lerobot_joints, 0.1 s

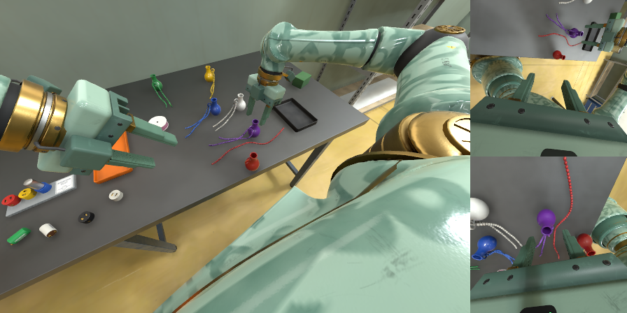R joints 101 79 -94 113 127 -94 -32, 436 -362 96, 0 22 -98, -100 -3 -1, 54. L joints 102 27 -72 121 -102 82 59, 367 -40 249, -9 -57 -81, -19 -79 58, 54. Torso joints 250. Camera 159 -45 471, 43 -35 -83, -63 -78 0
{"right_j1.pos": 100.6, "right_j2.pos": 78.9, "right_j3.pos": -94.2, "right_j4.pos": 112.5, "right_j5.pos": 126.8, "right_j6.pos": -93.7, "right_j7.pos": -31.7, "right_grip.pos": 49, "left_j1.pos": 102.1, "left_j2.pos": 27.0, "left_j3.pos": -72.3, "left_j4.pos": 121.1, "left_j5.pos": -101.9, "left_j6.pos": 82.4, "left_j7.pos": 59.1, "left_grip.pos": 50, "t1.pos": 249.6}

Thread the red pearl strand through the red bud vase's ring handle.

{"right_j1.pos": 100.4, "right_j2.pos": 78.6, "right_j3.pos": -94.1, "right_j4.pos": 114.4, "right_j5.pos": 125.6, "right_j6.pos": -92.3, "right_j7.pos": -28.4, "right_grip.pos": 49, "left_j1.pos": 100.8, "left_j2.pos": 23.5, "left_j3.pos": -71.8, "left_j4.pos": 119.2, "left_j5.pos": -103.0, "left_j6.pos": 81.4, "left_j7.pos": 69.6, "left_grip.pos": 50, "t1.pos": 249.6}
